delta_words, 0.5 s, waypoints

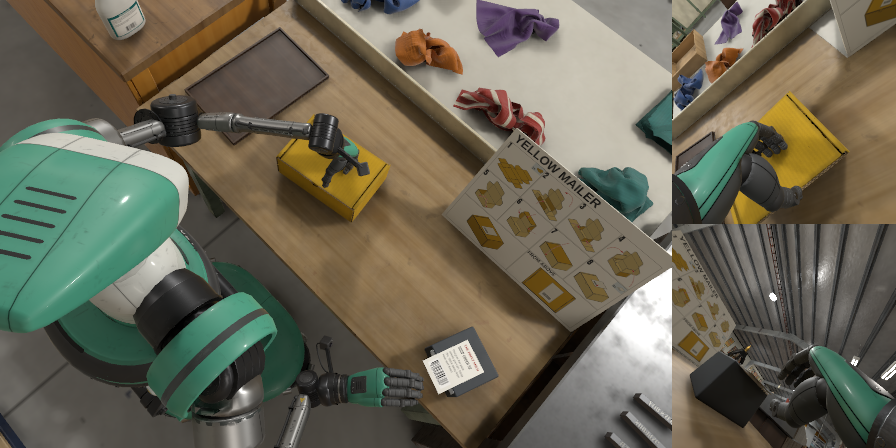R 221 1097 31, 94 32 -10, 33 -93 14, 30, tips 15 24 124, 21 69 125, 4 69 125, -12 70 122, -27 72 109. L 57 1074 508, -21 94 -25, -64 -33 -69, 57, tips 15 -10 124, 20 -82 125, 4 -83 125, -12 -84 122, -27 -87 109. Base. Camera 1183, 5 94 34, 100 -5 0

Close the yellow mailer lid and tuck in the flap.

R away 1 tipaway 0 open 1t500499500m500499500r500499500 L left 7 up 33 away 1 tipleft 1 close 26t500485500i501514500m500514500r500515500l500514500 B500500500
